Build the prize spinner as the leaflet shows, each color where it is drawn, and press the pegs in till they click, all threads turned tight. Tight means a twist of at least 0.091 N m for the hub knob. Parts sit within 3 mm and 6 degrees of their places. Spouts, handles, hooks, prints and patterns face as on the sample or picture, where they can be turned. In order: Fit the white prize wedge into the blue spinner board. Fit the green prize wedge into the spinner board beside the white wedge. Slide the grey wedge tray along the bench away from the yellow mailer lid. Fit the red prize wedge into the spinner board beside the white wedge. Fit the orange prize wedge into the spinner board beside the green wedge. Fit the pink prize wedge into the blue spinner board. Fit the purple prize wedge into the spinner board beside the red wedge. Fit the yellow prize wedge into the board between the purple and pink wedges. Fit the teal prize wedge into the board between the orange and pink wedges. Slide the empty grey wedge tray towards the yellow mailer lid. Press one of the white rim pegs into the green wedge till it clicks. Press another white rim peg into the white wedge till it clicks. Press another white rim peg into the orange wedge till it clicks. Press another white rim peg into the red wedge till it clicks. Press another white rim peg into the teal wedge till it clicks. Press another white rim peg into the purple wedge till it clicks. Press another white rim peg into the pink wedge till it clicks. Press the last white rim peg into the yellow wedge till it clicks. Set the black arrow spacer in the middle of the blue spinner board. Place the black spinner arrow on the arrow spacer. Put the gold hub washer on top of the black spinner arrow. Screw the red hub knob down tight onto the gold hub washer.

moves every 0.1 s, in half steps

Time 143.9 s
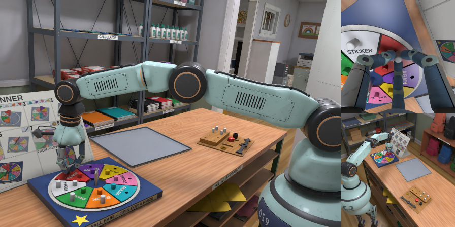C516 R428610457495600501519500598009t500487647i512507646m490505647e514531441

Rt500519490i478487485m521488484
Rt500517491i480489487m519489486
hold
Ri481488487
Ri480487486m520488486
hold
Rt500517491i479487486m521488485
R500502500t500518490i478487485m521488484
R500506500i478486484m522487484
R500512500t500519489m522487483
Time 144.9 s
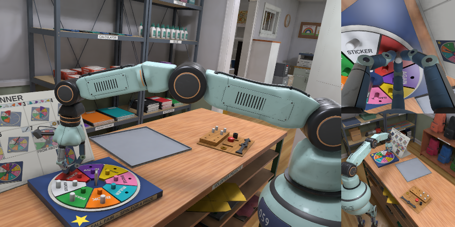C516 R428611457495600501519500598008t500488646i511507646m491505646e514531441

R500522500t500520488i476485482m524486482
R500528500t500522487i474484480m526485479
R500534500
R501534502t500522487i473485480
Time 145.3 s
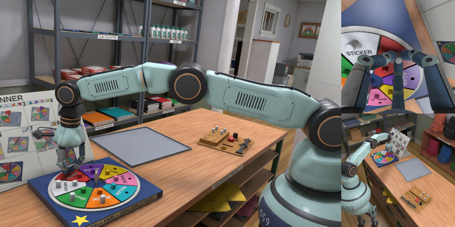C516 R428612457494600501519500598007t500488646i511506645m492505645e514532441

R501532502
R502526501
R500508500
R500500500
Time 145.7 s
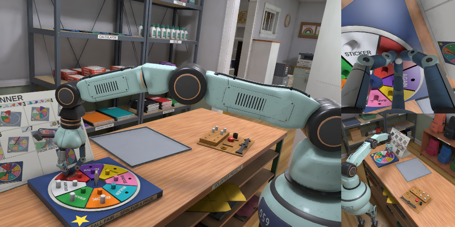C516 R428612457495600501519500598007t500488646i511506645m491506645e514532441

R500494500
R500492500
R500492500
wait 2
Rt500511494i485491491m515491491
